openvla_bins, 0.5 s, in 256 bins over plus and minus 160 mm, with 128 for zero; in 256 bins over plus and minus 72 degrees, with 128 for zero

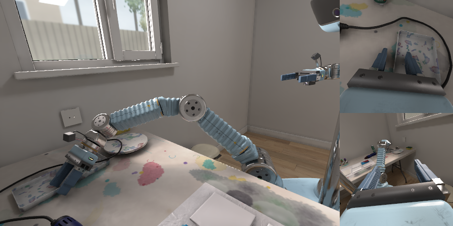R 593 -169 775, -98 17 -8, -12 -28 95, 94. L -336 223 488, -45 79 -42, -79 -14 60, 49. Camera 348, -7 -96 -28

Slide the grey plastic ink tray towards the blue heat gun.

128 128 128 128 128 128 255 128 128 128 128 128 127 114
